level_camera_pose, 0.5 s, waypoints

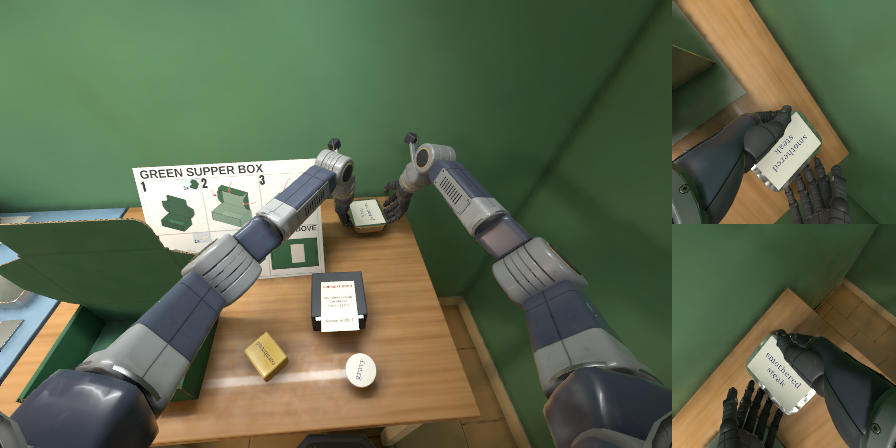R 109 509 595, -83 55 10, 54 75 38, 18, tips 60 94 84, 32 130 110, 5 122 125, -18 112 120, -41 92 105. L 82 511 592, 77 55 32, 62 -75 -22, 16, tips 60 -94 83, 32 -127 112, 5 -122 125, -19 -113 120, -41 -94 104. Base. Head 0 45. Camera 1459, 0 71 70, 100 0 0
R527627399417555510554575538018t500500500i500500500m500500500r500500500l500500500 L521628398577555532562425478016t500500500i500500500m500500500r500500500l500500500 B500500500 E500500

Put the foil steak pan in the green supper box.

R526609398416553511553576538016t501499500i500504496m500494503r500496501l500499500 L522609398578553532561424477015i501495495m501504502r501506502l500501500
